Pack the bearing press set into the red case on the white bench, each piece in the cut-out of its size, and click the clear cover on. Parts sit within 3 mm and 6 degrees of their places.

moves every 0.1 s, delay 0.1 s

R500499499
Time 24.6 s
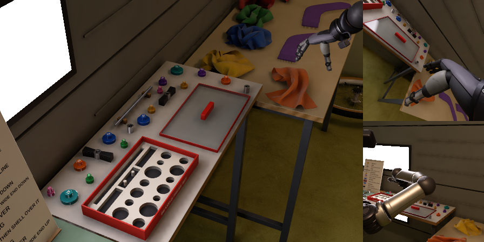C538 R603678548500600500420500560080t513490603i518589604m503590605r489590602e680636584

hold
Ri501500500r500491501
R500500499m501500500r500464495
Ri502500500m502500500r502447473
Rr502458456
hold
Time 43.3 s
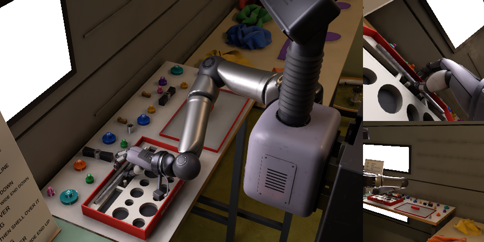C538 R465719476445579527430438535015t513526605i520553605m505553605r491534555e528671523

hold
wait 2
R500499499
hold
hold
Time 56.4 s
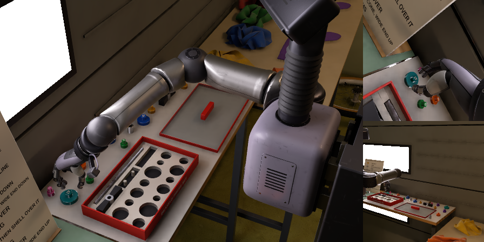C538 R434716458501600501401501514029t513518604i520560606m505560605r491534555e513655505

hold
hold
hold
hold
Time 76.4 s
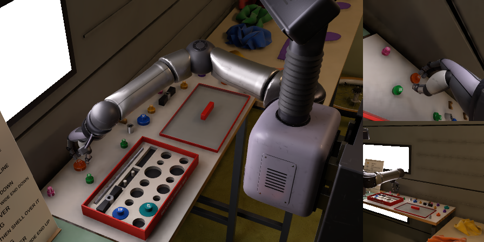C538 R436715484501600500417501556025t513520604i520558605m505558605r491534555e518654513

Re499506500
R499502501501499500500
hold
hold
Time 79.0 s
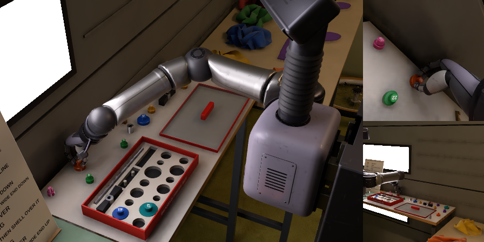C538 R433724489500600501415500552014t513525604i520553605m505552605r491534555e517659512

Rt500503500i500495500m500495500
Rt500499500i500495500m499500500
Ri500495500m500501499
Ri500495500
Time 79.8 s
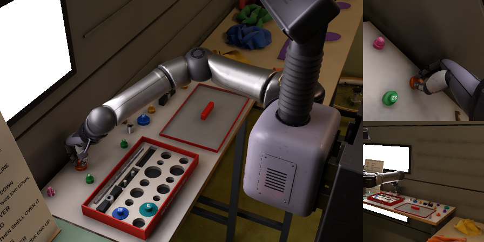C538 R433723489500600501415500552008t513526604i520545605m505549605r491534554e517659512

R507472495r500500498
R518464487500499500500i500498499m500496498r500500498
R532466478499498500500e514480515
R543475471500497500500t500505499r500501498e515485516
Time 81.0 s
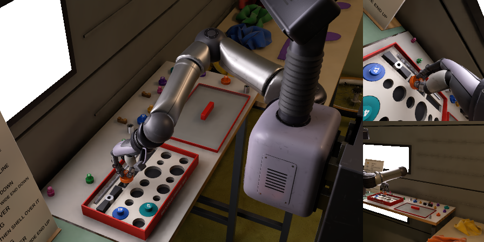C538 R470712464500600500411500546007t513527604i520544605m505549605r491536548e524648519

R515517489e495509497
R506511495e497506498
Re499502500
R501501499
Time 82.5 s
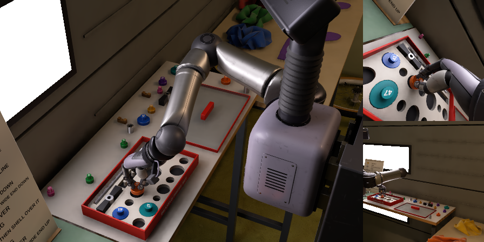C538 R475717460501600500411500545007t513527604i520544605m506549605r491536548e522651518

R499502499503500501500
R499503499
R499504499502500500500
R500506499t499503499m500496498
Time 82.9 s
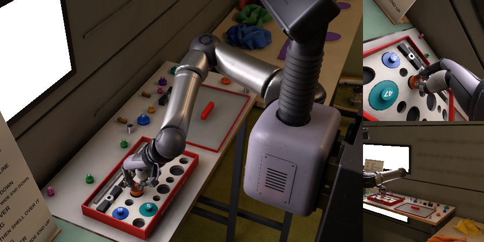C538 R475718460500600503411498545006t513527604i520544605m505549605r491536548e521652517

R500506499r500499501
R500507499
R501508499t499505499
R500499500t499506499m500497500
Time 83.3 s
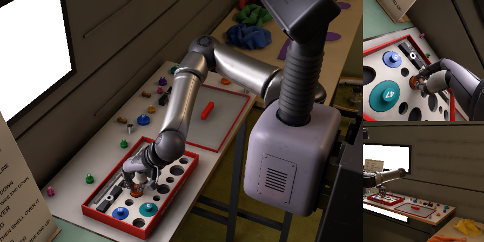C538 R475720460499600504411498545007t513526604i520544605m505548604r491535549e520652516

R501499500t499507498i500501500
hold
hold
Ri500499500
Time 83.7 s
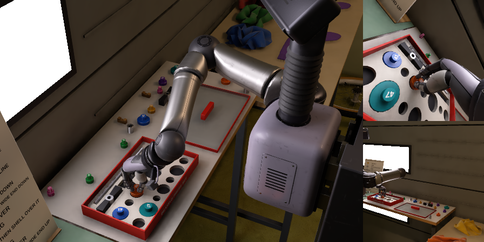C538 R475719460500600504410498545007t513527604i520544605m505548605r491535549e520652516

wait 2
R501497500m500496498r500501499
R501495499
R500495499
Rt498504499m500496499r500500501
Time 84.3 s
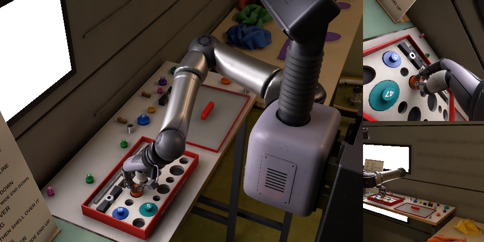C538 R475719460500600504411498545007t513527604i520544605m505549605r491536548e521651516

R500498499r500499501
hold
Rt500505499i500501500
hold
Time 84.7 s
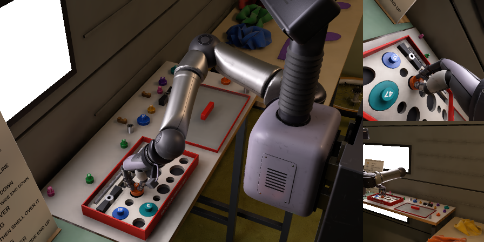C538 R475718460500600504411498545007t512526604i520544605m505549605r491535549e521651516

Ri499499500m500497499r500500501
R500500499t500504499
R500500498500500501500i500499500m500496498
hold
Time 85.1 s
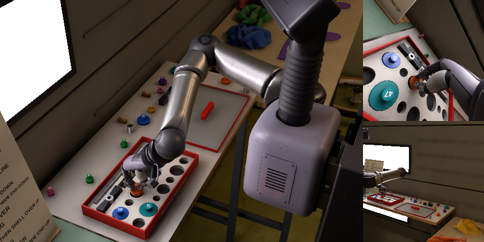C538 R475718460500600504411498545007t512527604i519544605m505549606r491535550e521651516

R500501498
R500503499t500505499
R500505499
R500507499
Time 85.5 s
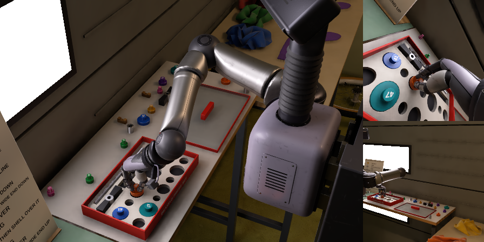C538 R475719460499600504411497545007t513526604i520544605m505549605r491535550e520651516

R500507499
R500508500
R500506500
hold
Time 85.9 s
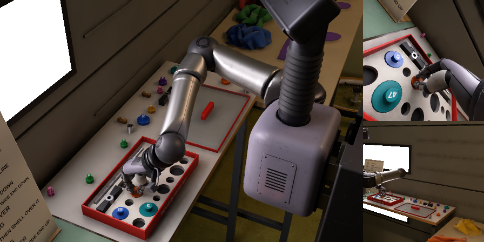C538 R475721460499600504411497545007t513527604i520544605m505549605r491535550e520653515

hold
Rt499504499m500497499
Rt500501500m500499500
Rt500499500i500501500m500501500
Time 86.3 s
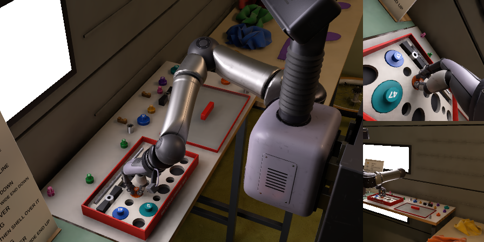C538 R475722460499600504411497545007t513527604i520544605m505549605r491535550e520653515

Rt500497500i500503500m500502500
Rt500496500i500504500m500503500
Rt500495500i500505500m500504500
Rt500492500i500511500m500506500r500499502
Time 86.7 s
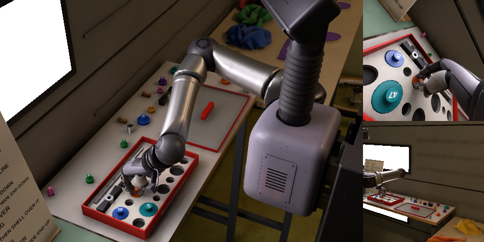C538 R475722460499600504411497545012t513524604i520547605m505552605r491535550e520653515

Rt500492500r500499504
Rt500496500i500508500m500504500r500499504
Ri500503500
R501498499r500500502
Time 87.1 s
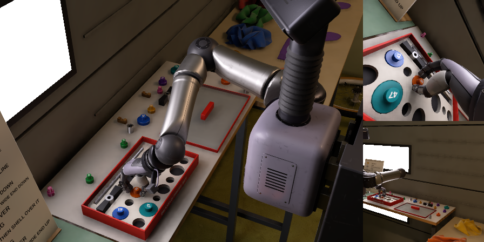C538 R475722460499600504411497545026t513518604i520558605m505557605r491534554e520653515

R501489501
R501480507500501500500t500500501
R502476524500503500500t500503500e519489519
R504479542500505500500t500503500
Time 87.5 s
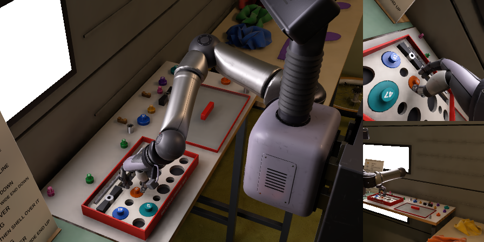C538 R475718461499600504411498545027t513518605i520558605m505558605r491534555e521651516

R506487557500507500500
R507493563500507500500
R507498565499507500500e550500534
R507499565499507500500e551504530
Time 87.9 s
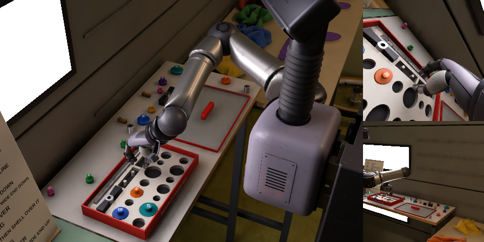C538 R477714480499600503414498552025t513520604i520558605m505558605r491534556e533648527

R507499565500507500500e551505526
R507499565500507500500
R506499565500507500500
R506500565500508500500
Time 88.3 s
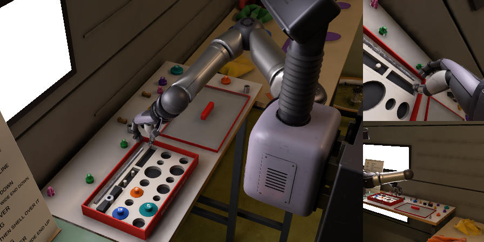C538 R479714503500600502419498558025t513521604i520558605m505558605r491534556e551649537

R506499566500508500500
R507499566500507500500
R507499565500507500500
R507499565500507500500e529509504
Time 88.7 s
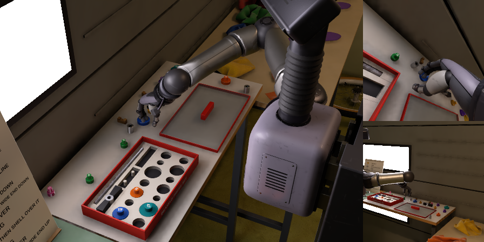C538 R481714526500600502424499565025t513521604i520558605m505558605r491534556e565650540

R507500565500507500500
R506500566500507500500
R506499566500507500500
R506499565500507500500
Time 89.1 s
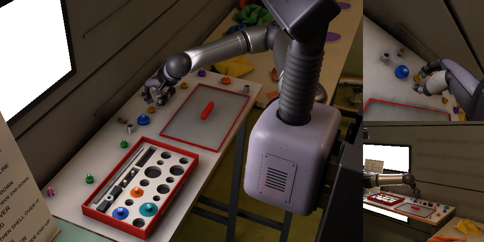C538 R484714548500600501430499571025t513521604i520558605m505558605r491534556e573653541

R507499565500507501500
R507499565500508501500
R507499566500508500500
R506500565500507500500
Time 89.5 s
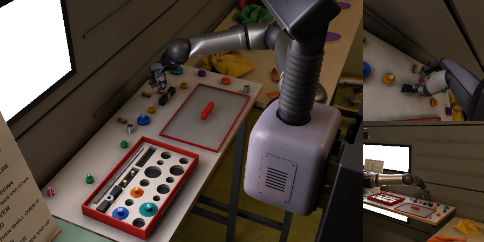C538 R486714571500600500436500577025t513521604i520558605m505558605r491534556e574653541

R506502561500506500500
R505505555501506500500
R504509541501505501500
R503511527501504500500
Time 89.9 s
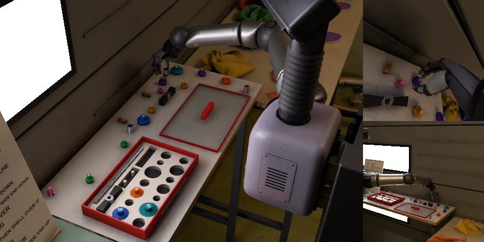C538 R488715592500600500442501582025t513521604i520558605m505558605r491534556e569654541

R502509513
hold
hold
R500499499
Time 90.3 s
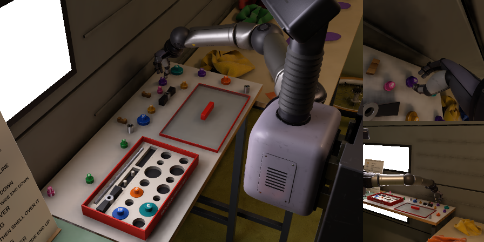C538 R488718597500600500444500583025t513521604i520558605m505558605r491534556e565655541

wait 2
R499505499
R499512499
R499514499
R499512499
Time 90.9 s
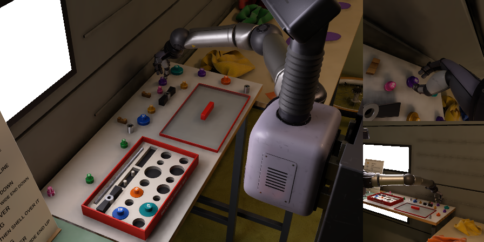C538 R488720597500600500444500583025t513521604i520558605m505558605r491534556e564656541

R500507499
hold
hold
hold
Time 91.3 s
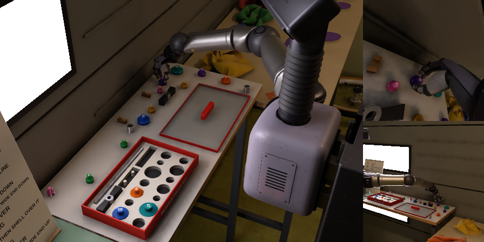C538 R488723597500600500444500583025t513521604i520558605m505558605r491534556e563657541

Rt500504500i500497500m500496500
Rt500505500i500496500m500495500
Ri500496500m500495500
Rt500504500i500496500m500495500
Rt500504500i500496500m500495500
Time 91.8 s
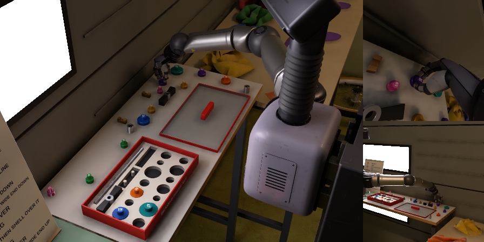C538 R488723597500600500444500583017t513525604i520554605m505554605r491534556e563657541

Rt500504500i500496500m500495500
Rt500499500i500496500m500500499
hold
Rt500507498i500499499m500496498r500500499
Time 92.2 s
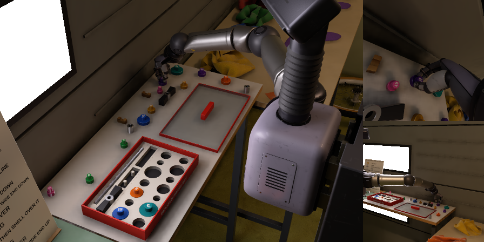C538 R488723597500600500444500583012t513526605i520550605m505551606r491534556e563657541

Rt501510498m500495499r500500497
R500497498t500507499m500496500
R500487498i499499500m500496499e506499500
R500475495i499498500r500500498
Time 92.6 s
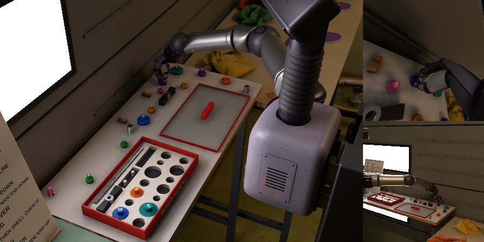C538 R488723597500600500444500583011t513527605i520551605m506551606r491534553e563657541

R499465481t500506498
R498463464r500501498
R497472447m499495498
R497483437t500507498r500501499
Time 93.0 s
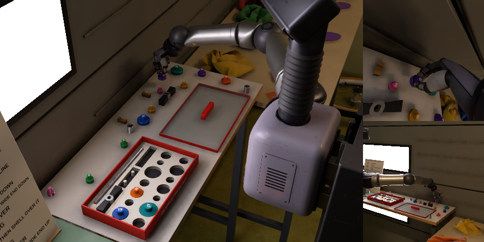C538 R488714592500600500444500583011t513527605i520550605m506550606r491534551e568654541

R497493432r500500499
R497497430t500508498i500497499m500494497r500500498
R496499429
R496499428r500501499e498499500
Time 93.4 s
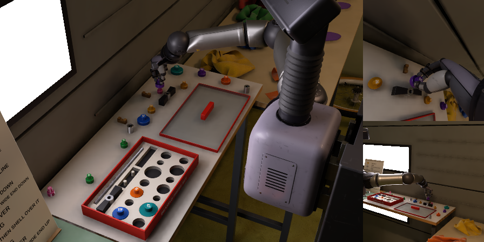C538 R486710571500600501445499583010t513527605i520550605m505550606r491535549e574651541

R496499429i499498499m500495498
R496500429
R497500430
R497500430
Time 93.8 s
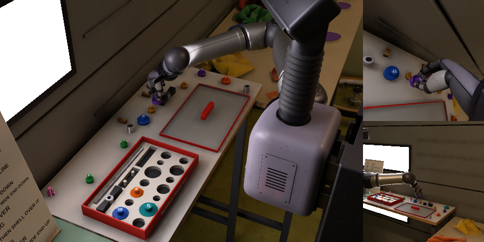C538 R485710547500600501445499583010t513527605i520550605m505550605r491536548e571651541

R497499430
R496499430e462494492
R496499430
R496500430
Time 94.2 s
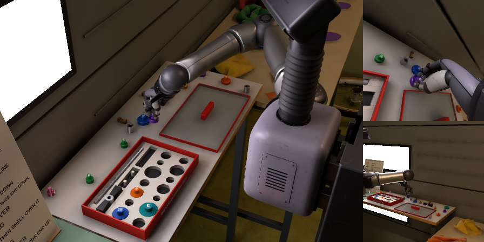C538 R484710523500600501445499583010t513527605i520550605m505550606r491536548e561648539

R496500430
R497500430
R497499429e447499472
R497499430
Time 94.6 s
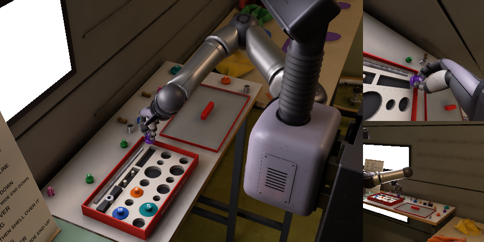C538 R482710499500600500445500583010t513527605i520550605m505550606r491536548e544645533

R496499430
R496500430t499508498
R496500429e453492447
R497500429e458489443
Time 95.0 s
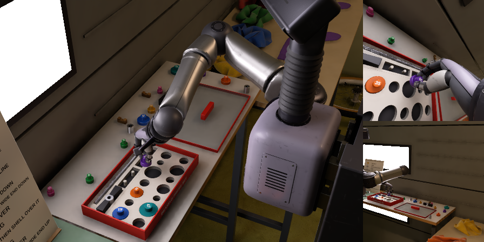C538 R481710476500600500445500583010t513527605i520550605m505550606r491536548e526645521

R497499430e464484437
R497501431e469491437
R497506435
R497512442i500499500m500494497
